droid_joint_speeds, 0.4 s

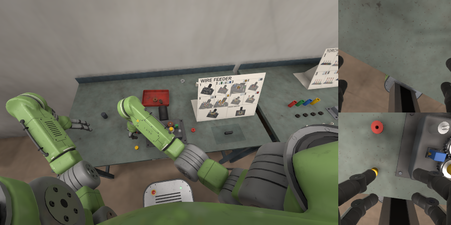R joints -42 -4 55 57 128 137 -109, 414 103 141, 1 1 -100, 17 -99 0, 46, tips 18 -31 147, 18 31 147, -18 31 147, -18 -31 147. L joints 34 -19 81 51 120 148 -155, 419 423 205, 0 0 -100, 49 -87 0, 126, tips 18 74 147, 18 -74 147, -18 -74 147, -18 74 147. Torso joints 843. Base. Head -8 58. Camera 101 -8 825, 52 -8 -85, -14 -99 0

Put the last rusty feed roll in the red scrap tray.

[0.32, -0.15, 0.13, 0.03, -0.02, 0.02, -0.32, 0.63, 0.000, 0.000, 0.000, 0.000, 0.000, 0.000, 0.000, 0.000, 0.000, 0.000, 0.000, 0.000, 0.00, 0.00, 0.00, 0.00, 0.00, 0.00, 0.00, 0.00, 0.000, 0.000, 0.000, 0.000, 0.000, 0.000, 0.000, 0.000, 0.000, 0.000, 0.000, 0.000, 0.000, 0.000, 0.000, 0.000, 0.00, 0.00]
